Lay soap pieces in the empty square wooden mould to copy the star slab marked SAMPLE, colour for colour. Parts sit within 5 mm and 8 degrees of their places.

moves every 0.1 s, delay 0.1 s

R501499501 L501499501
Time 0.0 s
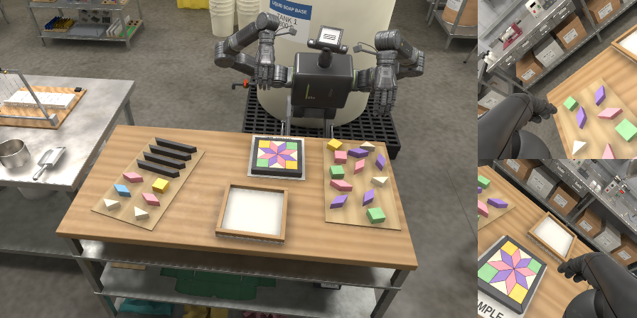C543 R527704579500600500489500401096t515488623i521606624m504606625r487607622l472604602e481706638 L621699527500600500511500599096t515512623i521394624m504394625r487393622l472396602e676695592

R501496502 L501495502
R501489504499500500500e501497492 L501488504499500500500e497501494
R502479505e502492489 L501478506e495497492
R502472505e503485488 L502471505e492492492
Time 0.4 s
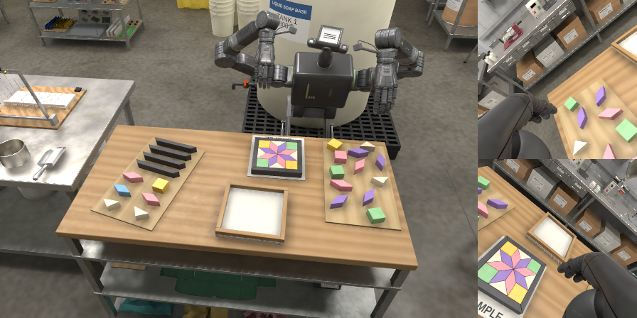C543 R527702579500600500489500401096t515488623i521606624m504606625r487607622l472604602e481706637 L621697528500600500511500599096t515512623i521394624m504394625r487393622l472396602e675695592

R502468504e505479491 L502468504e487485496
R501468502e506477494 L501469502500500500500e486483498
R501471500e505477497 L501471500e487481501
R501475499e504479499 L501476499e490482502
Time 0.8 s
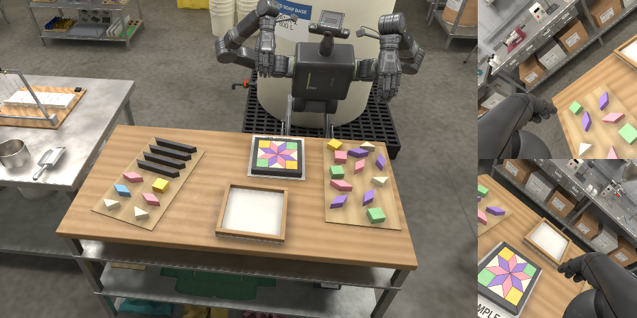C543 R527690580500600499489499401096t515488623i521606624m504606625r487607622l472604602e483699634 L621685529500600499511501599096t515512623i521394624m504394625r487393622l472396602e671689590

R501477499e503480499 L501478499e491483502
R501476500e503480500 L501478500e491483502
R501476500e503479500 L501477500e490482502
R501477500e503480500 L501478500e490482502
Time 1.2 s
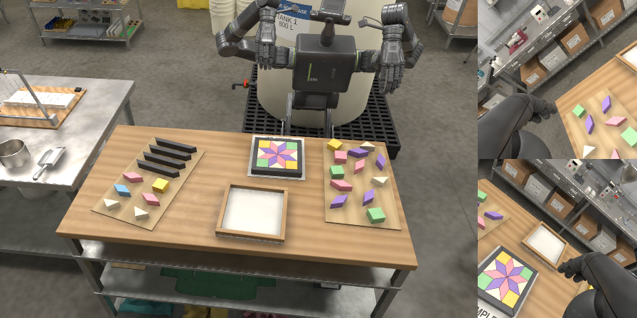C543 R527681580500600499489499401096t515488623i521606624m504606625r487607622l472604602e484691634 L621676529500600499511501599096t515512623i521394624m504394625r487393622l472396602e667682591

R501478499e503481499 L501479499500500500500e489483501
R501482498e502483498 L501482498e490486500
R501488498e501487499 L501489498501500500500e492492498
R501495498501500500500e500494498 L501496498e492500496
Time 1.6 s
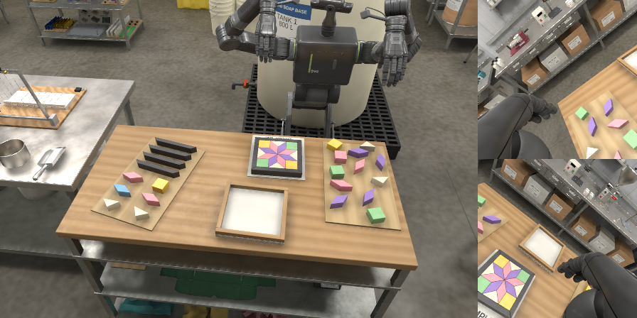C543 R527674579500600500489500401096t515488623i521606624m504606625r487607622l472604602e485683634 L621669528500600499511501599096t515512623i521394624m504394625r487393622l472396602e664676591

Re500500498
hold
hold
hold
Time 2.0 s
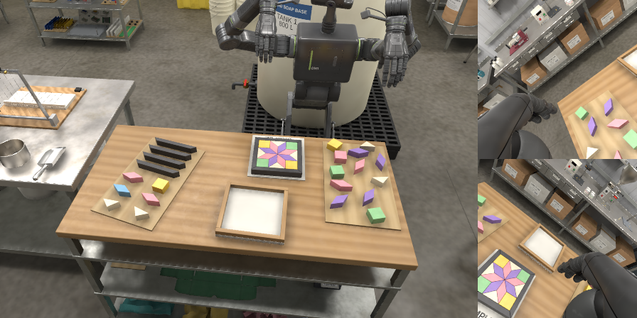C543 R527674578501600501489501401096t515488623i521606624m504606625r487607622l472604602e485682633 L621669527500600500511500599096t515512623i521394624m504394625r487393622l472396602e662676590

L503498505
L510498515e518501501
L518499528e535502503
L527498540e550499509
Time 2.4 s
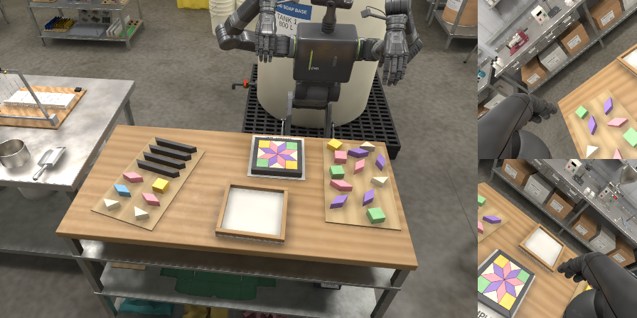C543 R526674578501600501489501401096t515488623i521606624m504606625r487607622l472604602e485682633 L622669530500600500511500599096t515512623i521394624m504394625r487393622l472396602e664677590

L531498548e555496515
R502498502 L533498552e556492522
L532499552e554491528
L532499551e551489533
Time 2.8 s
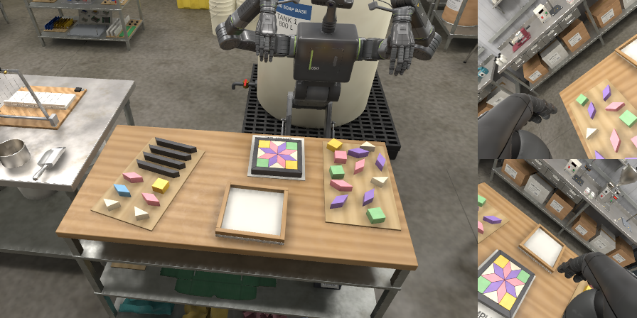C543 R527673579500600500489501401096t515488623i521606624m504606625r487607622l472604602e485682633 L635669550500600499511501599096t515512623i521394624m504394625r487393622l472396602e689675598

L532498551e548488538
L532498552e546489542
L532498552e542490545
L532498551e539492547
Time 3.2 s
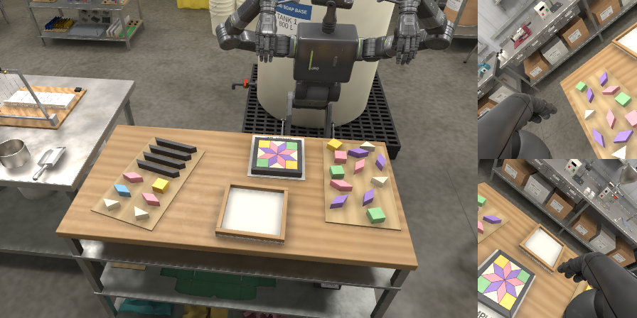C543 R527674578500600501489501401096t515488623i521606624m504606625r487607622l472604602e485682633 L645669566500600500511500599096t515512623i521394624m504394625r487393622l472396602e703672609

L532499551e534497544
L531499551e530505536
L531499550e526511529
L530499548e523512526
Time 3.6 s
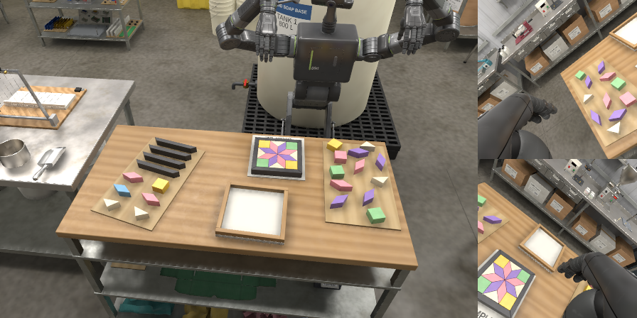C543 R527673579500600500489501401096t515488623i521606624m504606625r487607622l472604602e485682633 L657669585500600500511500599096t515512623i521394624m504394625r487393622l472396602e717671625

L528499546e521509529
L523498537e517506529
L516498527e512503526
L509499515
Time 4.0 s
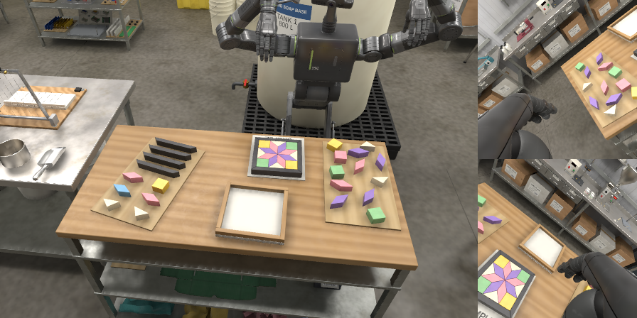C543 R527673579500600500489500401096t515488623i521606624m504606625r487607622l472604602e485682633 L667669601500600500511500599096t515512623i521394624m504394625r487393622l472396602e725675636

hold
hold
hold
hold
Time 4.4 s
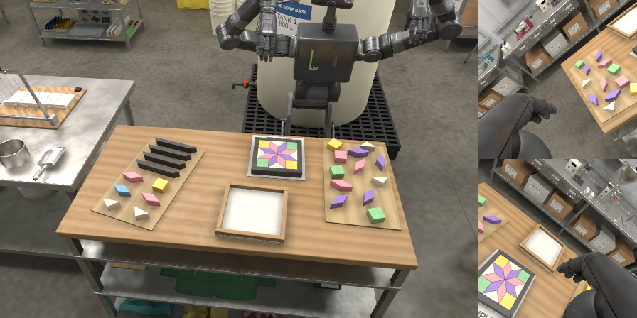C543 R527673579500600500489500401096t515488623i521606624m504606625r487607622l472604602e485682633 L669669604500600500511500599096t515512623i521394624m504394625r487393622l472396602e726675640

hold
hold
L499498501
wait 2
L500499500
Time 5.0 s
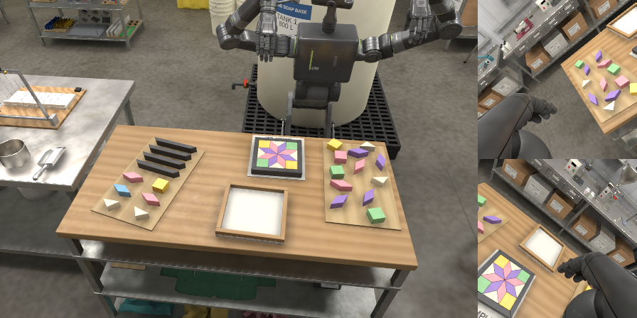C543 R527673579500600500489500401096t515488623i521606624m504606625r487607622l472604602e485682633 L669669604500600500511500599096t515512623i521394624m504394625r487393622l472396602e726675640

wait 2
B500499502
B500495510
B501489521
B502482533
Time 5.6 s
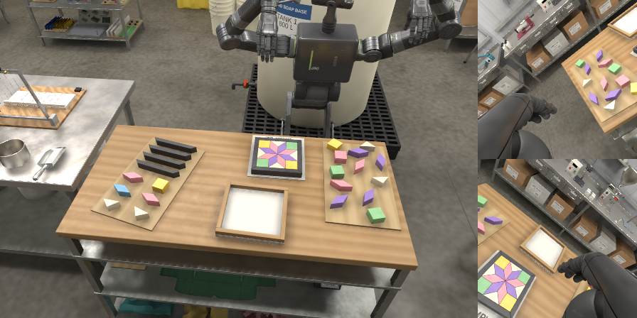C543 R528673577500600500491500400096t515488623i521606624m504606625r487607622l472604602e485682632 L670669605500600500509500600096t515512623i521394624m504394625r487393622l472396602e726675641

B503477544
B504472553
B504468562
B505464569
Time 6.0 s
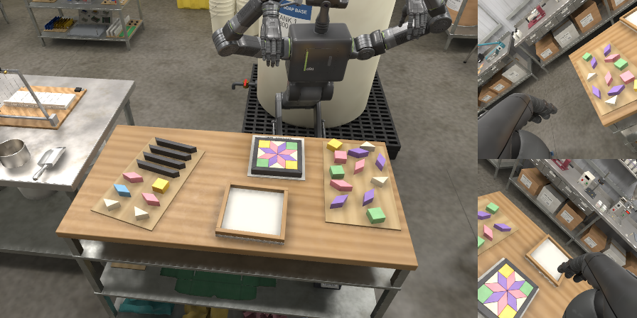C543 R531673568500600500504500400096t515488623i521606624m504606625r487607622l472604602e482682618 L668669614500600500496500600096t515512623i521394624m504394625r487393622l472396602e720675655

B506461575
B507458580
B507457582
B507457583
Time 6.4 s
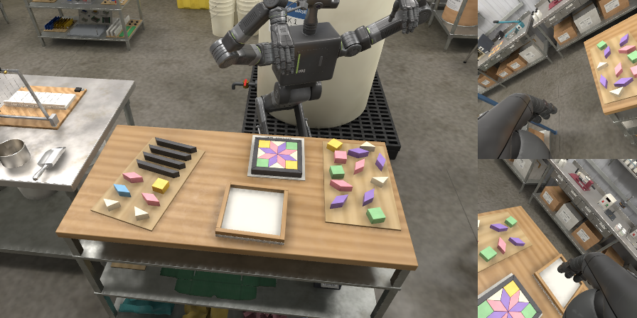C543 R542673552500600500529500404096t515488623i521606624m504606625r487607622l472604602e483682585 L663669630500600500471500596096t515512623i521394624m504394625r487393622l472396602e702675685

B506457582
B506458581
B506461576
B506464570
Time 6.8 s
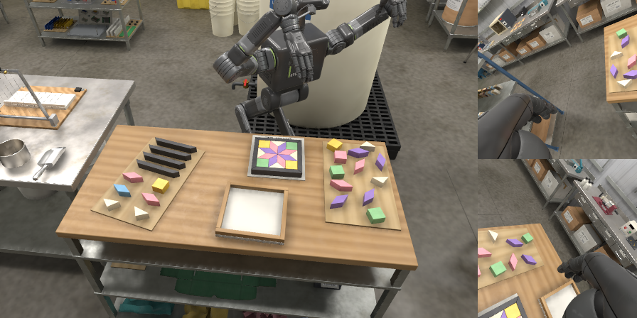C543 R553673541500600501548500412096t515488623i521606624m504606625r487607622l472604602e488682564 L656668642500600500452500588096t515512623i521394624m504394625r487393622l472396602e685675702

B505467563
B503471555
B503476546
B502482535
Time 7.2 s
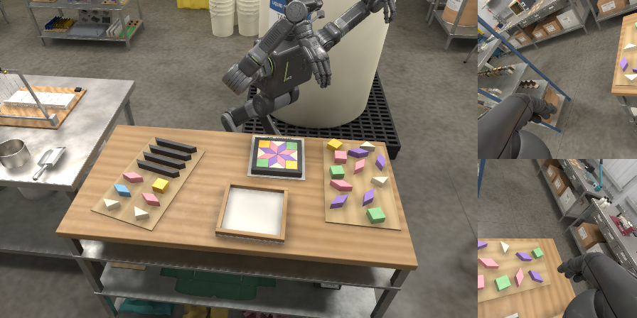C543 R565674532500600501562501422096t515488623i521606624m504606625r487607622l472604602e497682544 L648669650500600500438500578096t515512623i521394624m504394625r487393622l472396602e665675716

B501488524
B500494512
R502499502499500500500
R501499502
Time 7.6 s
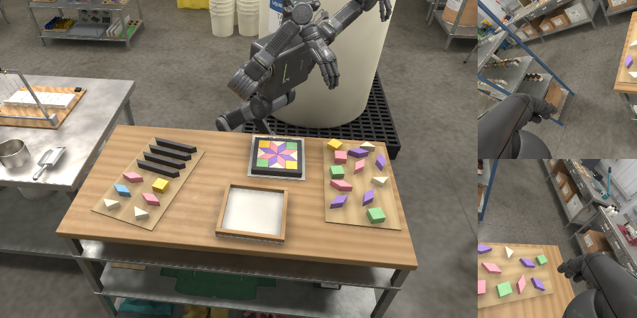C543 R569673531500600501567501426096t515488623i521606624m504606625r487607622l472604602e502682536 L645668653500600500433500574096t515512623i521394624m504394625r487393622l472396602e657675720

hold
hold
hold
hold
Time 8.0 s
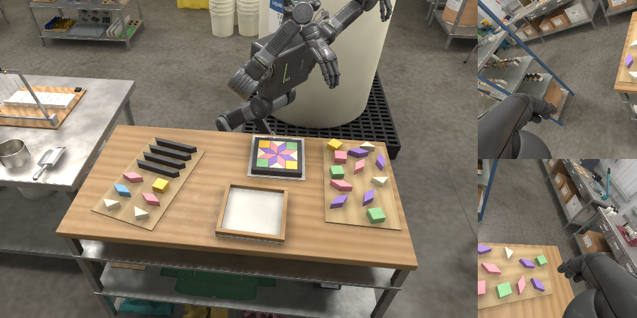C543 R570673531500600500567500426096t515488623i521606624m504606625r487607622l472604602e502682536 L645669654500600500433500574096t515512623i521394624m504394625r487393622l472396602e657675720

Ri499500500m500491500r500498500
Ri497500500m500470494r500475500l501490505
Ri495500500m501448474r501445484l504460505
Ri495500500m502451454r502442458l507438483
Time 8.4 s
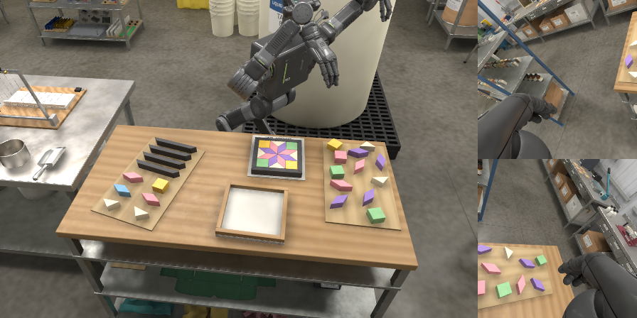C543 R570673531500600500567500426091t515488623i519606624m504583622r487589622l473597606e501682536 L645669653500600500433500574096t515512623i521394624m504394625r487393622l472396602e657675720

Rm502472458r502465448l506450456
Rm501492477r501489468l503478457
Rl500499478
Rm500500498r501500498l500501494
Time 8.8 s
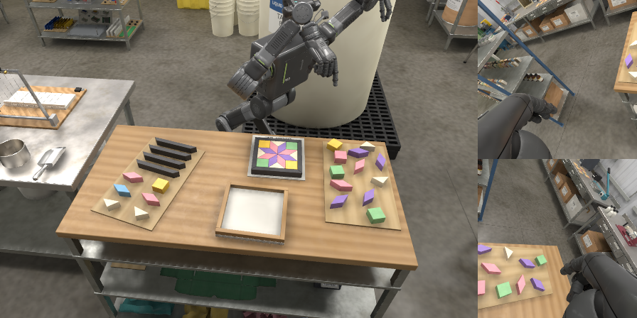C543 R570673531500600500567500426072t515488623i515605624m506544575r490540571l479538564e501682536 L645669653500600500433500574096t515512623i521394624m504394625r487393622l472396602e657675720

Rr501500498l501500498
Rr500500498l501500498
Rr500500498
Rr500500498l500500498
Rr500500498
Rl500500499
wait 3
R501500500501500499500
R505501501502500498500
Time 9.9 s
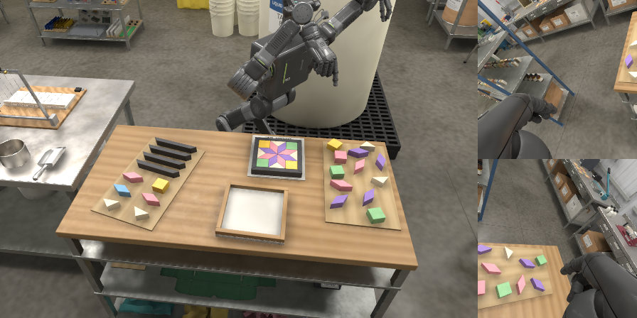C543 R570673531500600500567500426072t515488623i515605624m506544574r490540567l479539560e502682536 L645669653500600500433500574096t515512623i521394624m504394625r487393622l472396602e657675720

R509503503504501497500
R515504504507501495500
R519506506510501493500e503504498
R524507508512502491500e502504498
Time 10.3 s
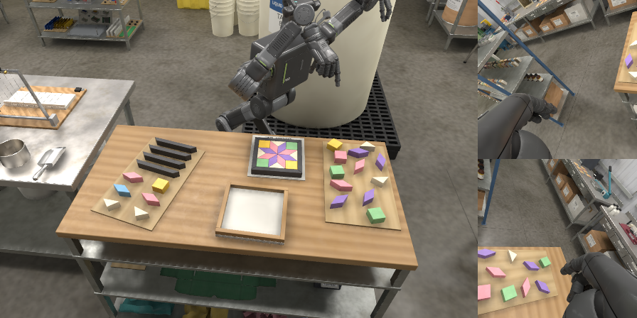C543 R573674532504600505566501425072t515488623i515605624m506544574r490540567l479539560e503683535 L645669653500600500433500574096t515512623i521394624m504394625r487393622l472396602e657675720

R528508510515503490500e503504498
R532509512518504488500e505506497
R535509514523505487500e507509496
R537508516526507487500e508509496
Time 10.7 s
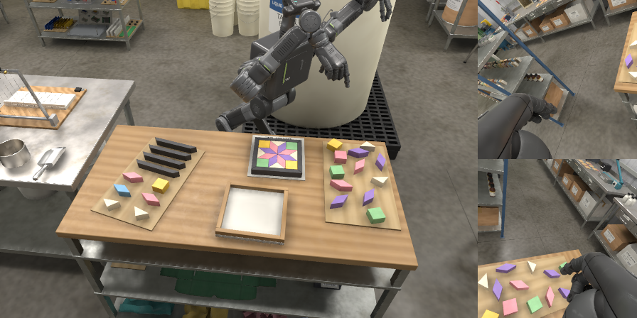C543 R584677536517596523564507424072t515488623i515605624m506544574r490540567l479539560e504684534 L645669653500600500433500574096t515512623i521394624m504394625r487393622l472396602e657675720

R539507517531508487500e509512495
R540505519534509487500e510512495
R541503519539511487500e508514495
R541500518543513489500e510515495
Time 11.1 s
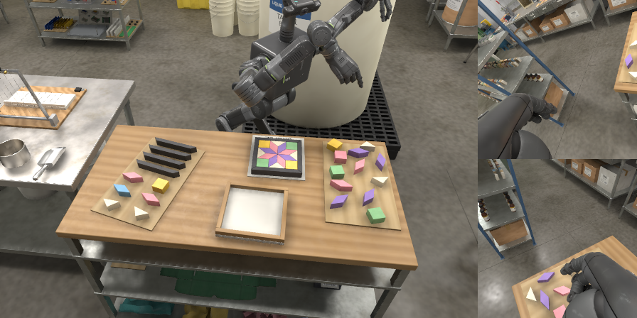C543 R599680544535577554559526424072t515488623i515605624m506544574r490540567l479539560e508688533 L645669653500600500433500574096t515512623i521394624m504394625r487393622l472396602e657675720

R542497515548515490500e511516495
R541495511552516492500e510518495
R540494504555517494500e510519495
R539493497559518497500e509518496
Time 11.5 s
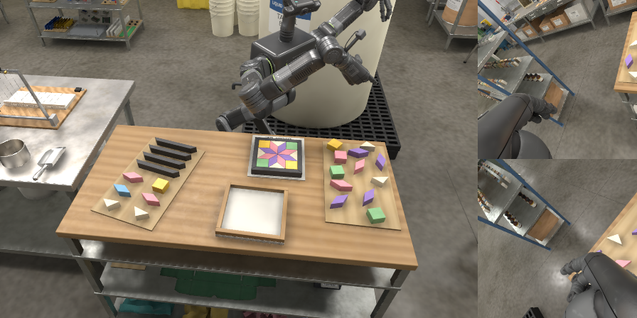C543 R616677551555530578552561440072t515488623i515605624m506544574r490540567l479539560e512694531 L645669653500600500433500574096t515512623i521394624m504394625r487393622l472396602e657675720

R539495489564518499500e512520496
R537498480567519502500e509520497
R536504469571519504500e510524497
R533511461572519505500e511524497
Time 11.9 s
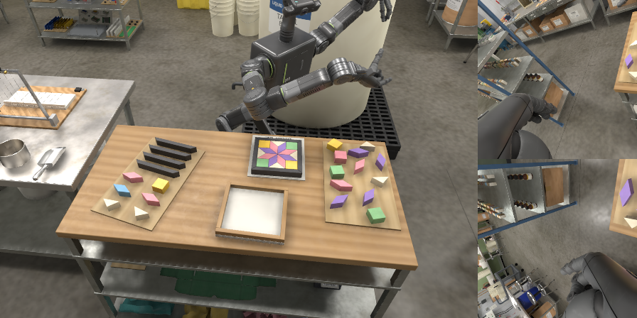C543 R634673545575463555544590501072t515488623i515605624m506544574r490540567l479539560e517703529 L645669653500600500433500574096t515512623i521394624m504394625r487393622l472396602e657674720

R531522454574518506500e510526498
R528530452575517507500
R527533465574513508500
R527537482572510510500
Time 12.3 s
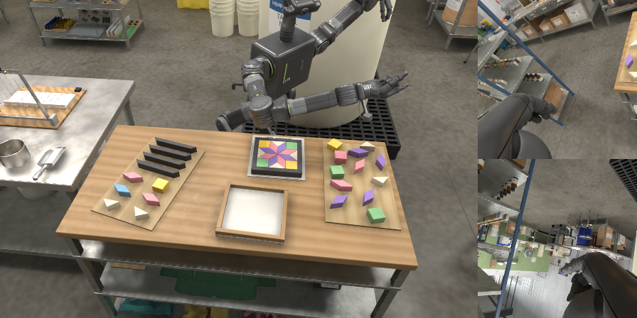C543 R645679528584446496545565561072t515488623i515605624m506544574r490540567l479539560e520710529 L645668653500600500433500574096t515512623i521394624m504394625r487393622l472396602e657675720

R527539495570507510500
R525544500569508510500
R522549500568509510500
R517529499560512505500
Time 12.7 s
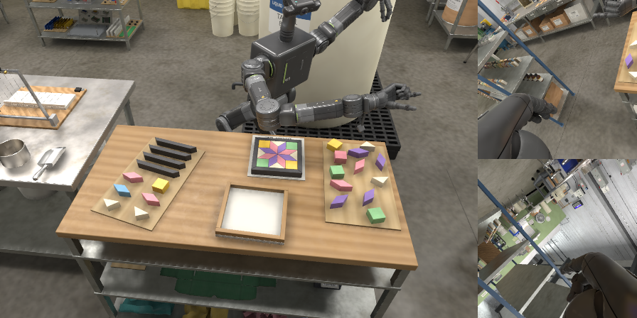C543 R656696522586485451550497587072t515488623i515605624m506544574r490540567l479539560e526713529 L646669653500600500433500574096t515512623i521394624m504394625r487393622l472396602e657675720

R511502497550516500500
R505483498542519497500
R502483500537519498500
R499490503534518500500
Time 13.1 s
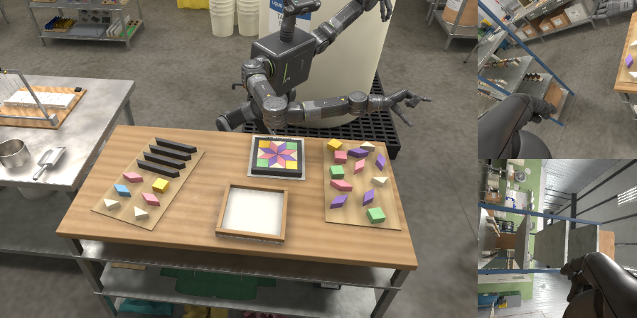C543 R661703520575527440564446555072t515488623i515605624m506544574r490540567l479539560e532711531 L646669653500600500433500574096t515512623i521394624m504394625r487393622l472396602e657675720

R497497507532517503500
R495503510530516505500
R493510511528515507500e514495505
R492528502527515511500e513504504
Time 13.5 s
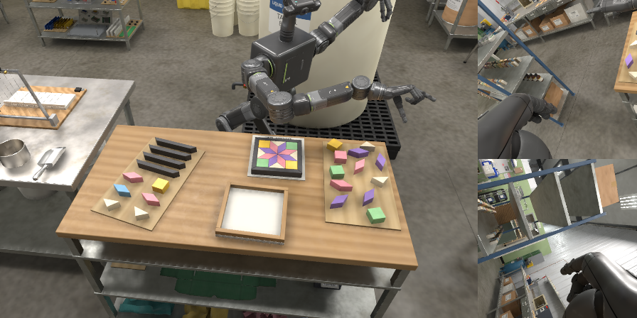C543 R660703522560555443573433511072t515488623i515605624m506544574r490540567l479539560e537706533 L646669653500600500433500574096t515512623i521394624m504394625r487393622l472396602e657675720

R492548493528514516500e514511504
R490560489527513519500e514515504
R489558495526511519500e514515505
R487554502523509518500e511515504
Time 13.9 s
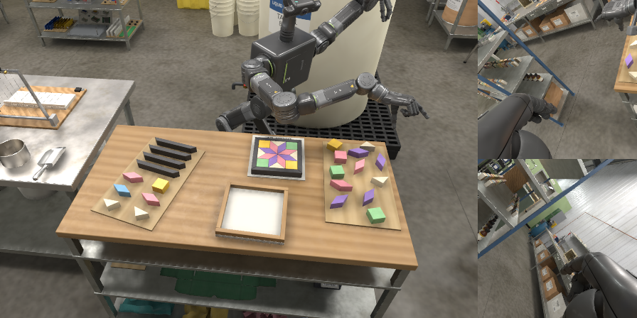C543 R656719522538583459583449475072t515488623i515605624m506544574r490540567l479539560e542709534 L646669654500600500433500574096t515512623i521394624m504394625r487393622l472396602e657675720

R487547507521507517500e510513504
R487540509518505515500e509512504
R488532511516503513500e508510504
R489526511514502511500
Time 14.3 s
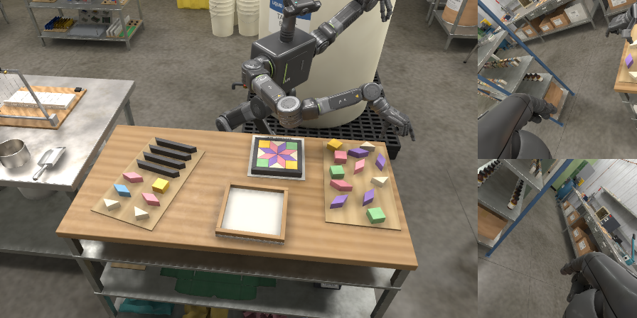C543 R651739525515597482587479456072t515488623i515605624m506544574r490540567l479539560e546715536 L646669653500600500433500574096t515512623i521394624m504394625r487393622l472396602e657675720

R490521509511502509500
R492514507508501507500
R494508505506501505500
R496504503
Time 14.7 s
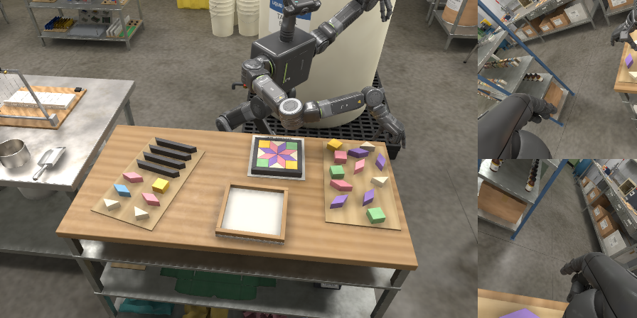C543 R648748529502600497588497452072t515488623i515605624m506544574r490540567l479539560e548717537 L646669653500600500433500574096t515512623i521394624m504394625r487393622l472396602e657675720

hold
hold
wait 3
R498498500
R498497500
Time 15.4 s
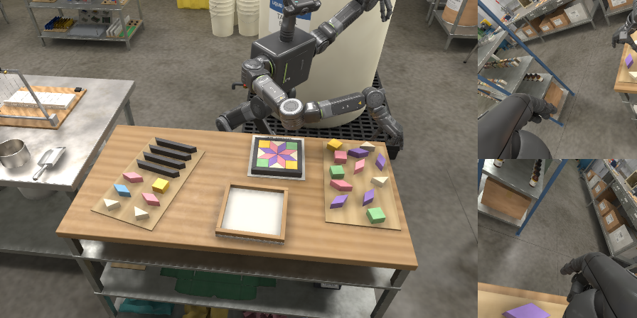C543 R647749530500600500587500451072t515488623i515605624m506544574r490540567l479539560e548718537 L646669653500600500433500574096t515512623i521394624m504394625r487393622l472396602e657675720

hold
hold
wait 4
R498512500t500505502i500489502
R498525499t500511502i500483502
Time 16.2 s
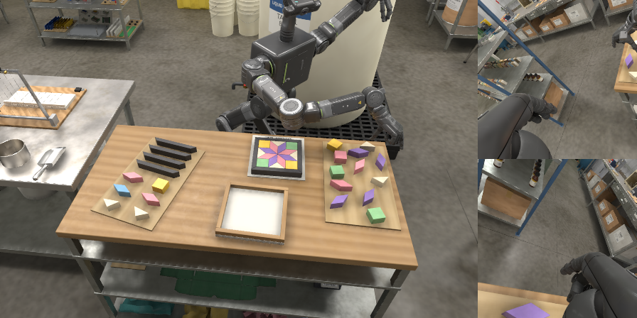C543 R647749530500600500587500451072t515488623i515605624m506544574r490540567l479539560e548718537 L646669653500600500433500574096t515512623i521394624m504394625r487393622l472396602e657675720

R497534499t500511501i500485501
R498532499t500512500i500489500
R498526499t500509500i500489500
R499519500t500510500i500490500
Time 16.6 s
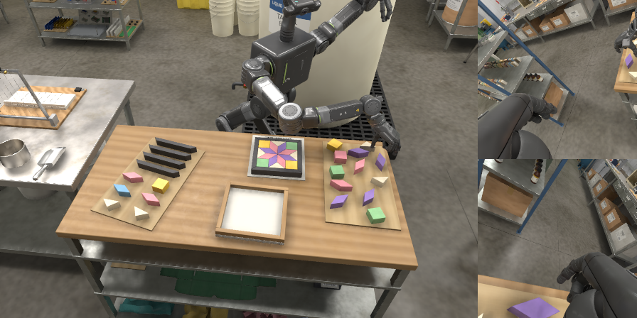C543 R646760530500600500587500451049t515501625i515587626m506544574r490540567l479539560e547723537 L646669653500600500433500574096t515512623i521394624m504394625r487393622l472396602e657675720

R499509500t500511500i500496500
Rt500510500i500498500
Rt500506500i501490499m500500499r500501499l500501499
Rt500498500i500499500m500499500l500501500
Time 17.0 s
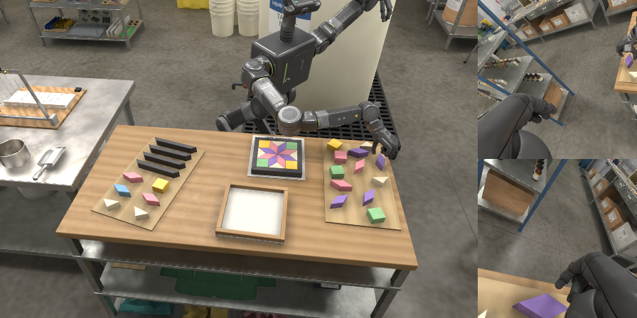C543 R646765529500600500587500451031t515515625i515578626m506544574r490540567l479539560e546726537 L646669653500600500433500574096t515512623i521394624m504394625r487393622l472396602e657675720

Rt500500499i500501500
R498502500t500501499m500500501
R498509499
R498515499t500501500i500501500
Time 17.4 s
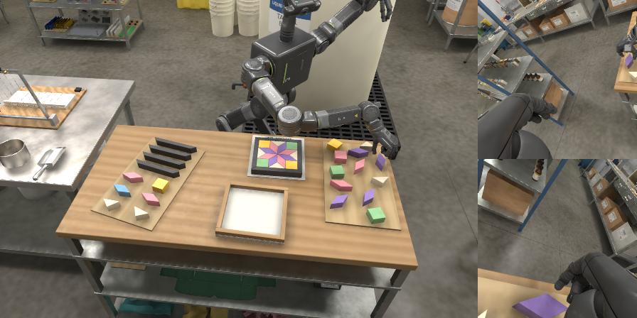C543 R646765530500600500587500451029t515515624i515576625m506543574r490541566l479540560e546726537 L646669653500600500433500574096t515512623i521394624m504394625r487393622l472396602e657675720

R499515499
R499510500
R499504501500500499500
hold
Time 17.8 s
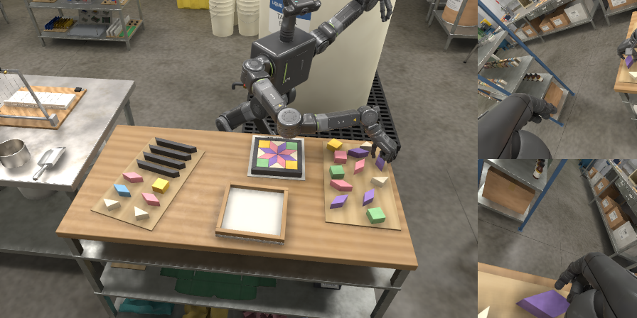C543 R646771529500600500587500451029t515516624i515577625m506543575r490541566l479540560e546729537 L646669653500600500433500574096t515512623i521394624m504394625r487393622l472396602e657675720

R498499500
Rt500505500i500494500
Rt500511500i500489500
Rt500511500i500489500
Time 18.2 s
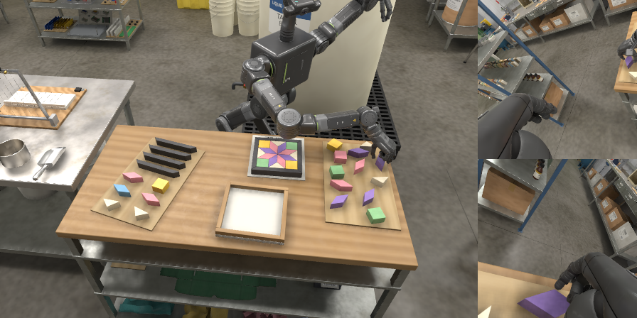C543 R646771529500600500587500451027t515517624i515576626m506543575r490541566l479540560e546730537 L646669653500600500433500574096t515512623i521394624m504394625r487393622l472396602e657675720

Rt500504500i500496499m500500499
Rt500507499i501492498m500500497r500500498l500500498
Rt501512497i502488496r500500497
Rm500500497l501500497
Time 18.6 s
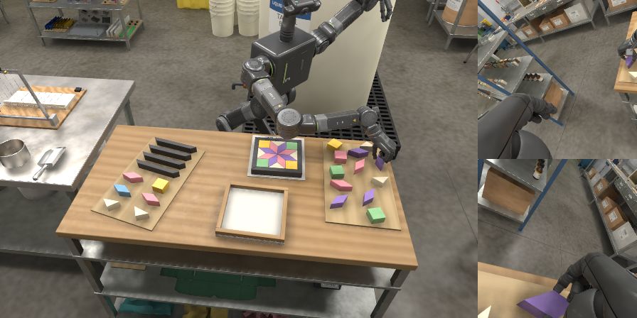C543 R646771529500600500587500451018t515523625i515569625m506544573r490541565l479540559e546730537 L646669653500600500433500574096t515512623i521394624m504394625r487393622l472396602e657675720

Rt501513497i501487497m500500497r500500497
Rm500500497r500500497l501501498
Rm500500497r500500497l500500498
Rm500500497r500500497l500500498
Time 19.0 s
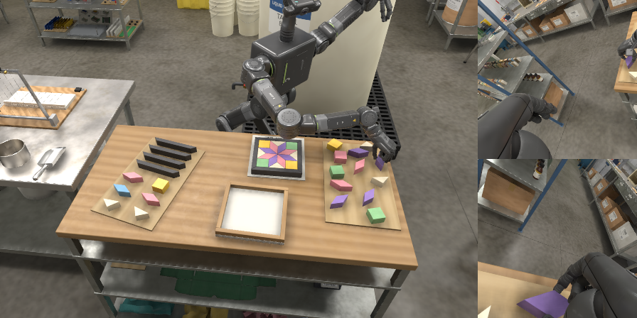C543 R646771529500600500587500451017t516524624i515568625m506544569r490540561l479540556e546730537 L646669653500600500433500574096t515512623i521394624m504394625r487393622l472396602e657675720

R499497500
R499487500m500500497r500501497l500501498
R497474499
R488462494500501500500e492480493
